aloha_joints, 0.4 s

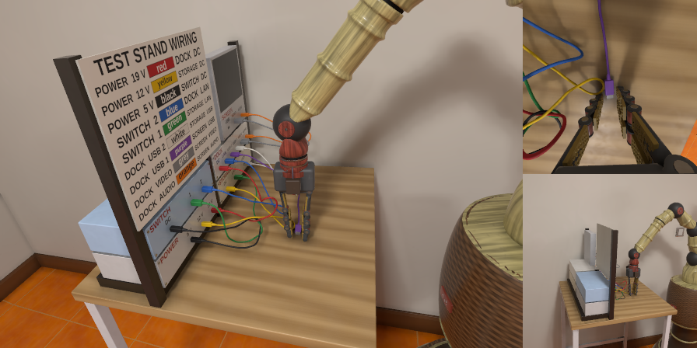R joints 11 11 32 98 5 38 -101, 545 -81 22, 1 5 -100, -100 6 0, 25. Torso joints 115. Base. Camera 515 573 549, 14 -87 -48, -99 -10 -10
[0.187, 0.197, 0.562, 1.711, 0.087, 0.671, -1.763, 0.19, 0.115, 0.000, 0.000, 0.000]

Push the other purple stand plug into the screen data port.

[0.229, 0.201, 0.560, 1.704, 0.095, 0.677, -1.810, 0.19, 0.115, 0.000, 0.000, 0.000]
